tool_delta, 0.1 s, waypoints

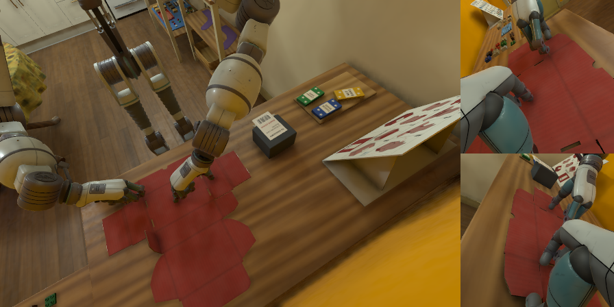R -436 679 245, 9 100 1, 98 -9 17, 32, tips 24 21 136, 24 93 136, 9 54 93. L -208 671 273, 2 100 -1, 84 -1 55, 86, tips 22 14 150, 22 -130 152, 9 -54 93. Base. Camera 688, -10 85 52, 99 11 0

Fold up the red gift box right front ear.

R506519478500501501484t503508496i500500500m499500500 L504500517501501499484t505493502i500496498m500500500 B500500500
